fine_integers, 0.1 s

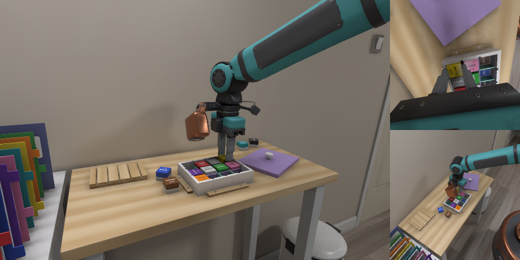R 694 80 48, 0 0 -100, -99 14 0, 32. Camera 234 505 294, 80 -54 -27, -56 -83 1
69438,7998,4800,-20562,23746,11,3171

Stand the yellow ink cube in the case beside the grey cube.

69449,8002,4808,-20464,23843,17,4471
